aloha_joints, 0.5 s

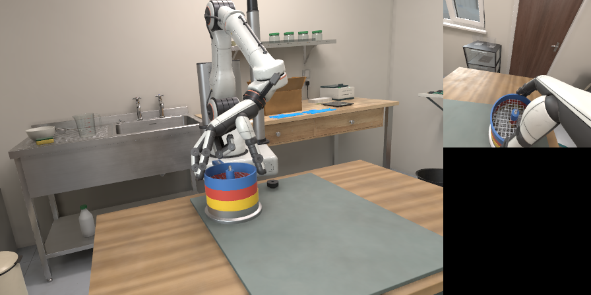R joints -17 0 127 -73 68 128, 558 -22 120, 40 -2 -92, 0 -100 2, 136, tips 21 -11 176, 34 147 178, 9 148 178, -15 60 80, -31 59 73. Torso joints 505. Base. Camera 1316 -67 379, -97 3 -25, 6 99 -8
[-0.298, 0.003, 2.213, -1.266, 1.183, 2.241, 1.00, 0.021, -0.011, 0.176, 0.034, 0.147, 0.178, 0.009, 0.148, 0.178, -0.015, 0.060, 0.080, -0.031, 0.059, 0.073, 0.505, 0.000, 0.000, 0.000]

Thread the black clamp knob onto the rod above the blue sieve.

[-0.299, -0.058, 2.160, -1.240, 1.268, 2.108, 1.00, 0.021, -0.016, 0.175, 0.034, 0.148, 0.177, 0.009, 0.150, 0.178, -0.014, 0.058, 0.092, -0.031, 0.056, 0.082, 0.505, 0.000, 0.000, 0.000]
